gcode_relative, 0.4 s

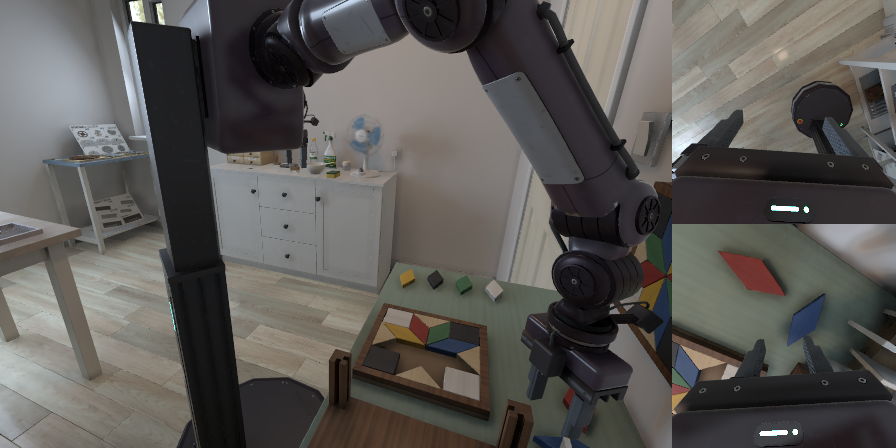R 232 -623 52, 0 0 -100, -38 -93 0, 51. L 339 365 244, 0 0 -100, 0 -100 0, 110. Base. Camera -201 -740 442, 51 79 -34, 84 -54 1

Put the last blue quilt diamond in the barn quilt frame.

T1 G91 G1 X4.0 Y-31.4 Z-4.0 A0.1 B0.1 C-12.2 S51.2
T2 G91 G1 X0.1 Y-0.4 Z0.1
